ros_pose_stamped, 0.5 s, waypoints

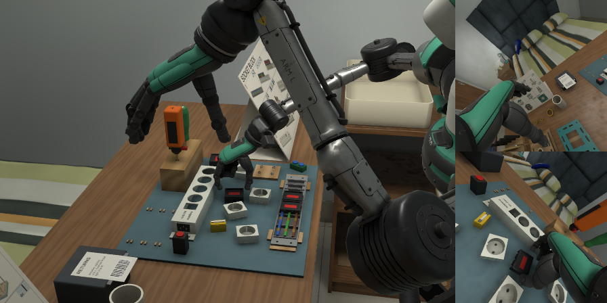R 545 -253 48, 1 0 -100, 99 17 1, 38, tips 15 11 125, 15 83 125, 6 43 75, -10 40 66, -22 40 60. L 496 299 462, 1 -1 -100, -100 0 -1, 96, tips 15 12 123, 21 -106 124, 4 -106 125, -13 -107 122, -28 -104 102. Base. Camera 287 948 775, 20 -87 -45, -98 -20 -3
right_pose: {position: {x: 0.5452, y: -0.2530, z: 0.0482}, orientation: {x: 0.644, y: 0.765, z: 0.001, w: 0.003}}
right_gripper: {position: 0.0376}
right_thumb: {thumb_x: 0.0152, thumb_y: 0.0106, thumb_z: 0.1248}
right_index: {index_x: 0.0151, index_y: 0.0828, index_z: 0.1253}
right_middle: {middle_x: 0.0059, middle_y: 0.0435, middle_z: 0.0746}
right_ring: {ring_x: -0.0098, ring_y: 0.0400, ring_z: 0.0662}
right_little: {little_x: -0.0215, little_y: 0.0395, little_z: 0.0596}
left_pose: {position: {x: 0.4964, y: 0.2990, z: 0.4621}, orientation: {x: 0.707, y: -0.707, z: 0.004, w: 0.000}}
left_gripper: {position: 0.0960}
left_thumb: {thumb_x: 0.0151, thumb_y: 0.0120, thumb_z: 0.1231}
left_index: {index_x: 0.0211, index_y: -0.1057, index_z: 0.1242}
left_middle: {middle_x: 0.0040, middle_y: -0.1062, middle_z: 0.1253}
left_ring: {ring_x: -0.0125, ring_y: -0.1069, ring_z: 0.1216}
left_little: {little_x: -0.0281, little_y: -0.1044, little_z: 0.1022}
base: {forward: 0.0000, left: 0.0000, turn_left: 0.000}

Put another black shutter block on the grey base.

right_pose: {position: {x: 0.5451, y: -0.2531, z: 0.0311}, orientation: {x: 0.644, y: 0.765, z: 0.001, w: 0.003}}
right_gripper: {position: 0.0379}
right_thumb: {thumb_x: 0.0153, thumb_y: 0.0105, thumb_z: 0.1248}
right_index: {index_x: 0.0151, index_y: 0.0829, index_z: 0.1252}
right_middle: {middle_x: 0.0059, middle_y: 0.0435, middle_z: 0.0747}
right_ring: {ring_x: -0.0101, ring_y: 0.0400, ring_z: 0.0666}
right_little: {little_x: -0.0211, little_y: 0.0398, little_z: 0.0597}
left_pose: {position: {x: 0.4963, y: 0.2990, z: 0.4621}, orientation: {x: 0.707, y: -0.707, z: 0.004, w: 0.000}}
base: {forward: 0.0000, left: 0.0001, turn_left: 0.000}
